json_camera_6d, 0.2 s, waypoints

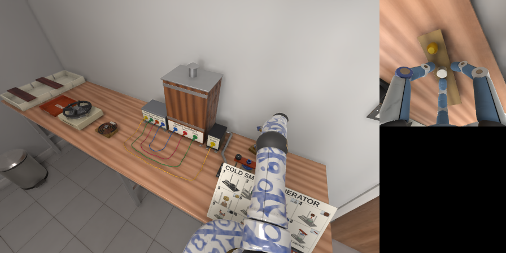R 440 151 962, -1 72 69, 99 8 -8, 37, tips 0 -26 147, 23 14 146, -23 13 147. Base. Camera 1609, 0 -73 -69
{"arm": {"position": [0.440, 0.151, 0.962], "rotation": [0.111, -0.686, 0.719, 0.994, 0.082, -0.075], "gripper": 0.037, "thumb": [0.000, -0.026, 0.147], "index": [0.023, 0.014, 0.146], "middle": [-0.023, 0.013, 0.147]}, "base": [0.000, 0.000, 0.000]}

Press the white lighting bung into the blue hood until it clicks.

{"arm": {"position": [0.440, 0.151, 0.962], "rotation": [0.111, -0.686, 0.719, 0.994, 0.082, -0.075], "gripper": 0.028, "thumb": [0.000, -0.021, 0.147], "index": [0.019, 0.012, 0.146], "middle": [-0.019, 0.011, 0.147]}, "base": [0.000, 0.000, 0.000]}
